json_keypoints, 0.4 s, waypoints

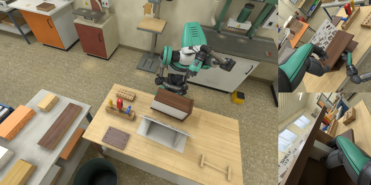R 576 -139 138, 99 -17 -1, -17 -99 -2, 10, tips 12 31 124, 21 54 125, 5 57 125, -13 59 122, -28 60 110. L 474 -44 413, -1 6 -100, -83 56 4, 22, tips 15 -28 124, 24 -66 126, 7 -65 125, -10 -40 66, -21 -39 59. Base. Camera 1305 -361 1209, -60 -6 -80, -13 99 3
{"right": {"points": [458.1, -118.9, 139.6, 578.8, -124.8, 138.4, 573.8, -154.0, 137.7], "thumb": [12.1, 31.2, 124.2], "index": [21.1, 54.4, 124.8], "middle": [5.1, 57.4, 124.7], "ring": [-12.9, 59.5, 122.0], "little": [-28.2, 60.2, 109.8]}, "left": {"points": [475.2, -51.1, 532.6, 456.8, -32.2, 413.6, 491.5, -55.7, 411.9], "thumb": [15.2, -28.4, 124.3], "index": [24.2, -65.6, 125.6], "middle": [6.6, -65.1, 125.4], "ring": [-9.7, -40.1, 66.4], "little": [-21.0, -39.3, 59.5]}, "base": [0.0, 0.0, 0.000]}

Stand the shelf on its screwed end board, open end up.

{"right": {"points": [456.7, -119.5, 145.8, 576.6, -130.1, 145.6, 573.2, -149.8, 144.8], "thumb": [27.0, 84.2, 89.2], "index": [19.1, 31.0, 112.5], "middle": [5.0, 44.9, 118.2], "ring": [-11.6, 49.6, 118.8], "little": [-25.7, 52.8, 107.9]}, "left": {"points": [473.8, -51.3, 533.2, 455.4, -32.2, 414.2, 490.5, -56.1, 412.6], "thumb": [15.2, -28.5, 124.3], "index": [24.3, -66.2, 125.7], "little": [-21.6, -39.3, 59.0]}, "base": [0.2, 0.6, 0.000]}
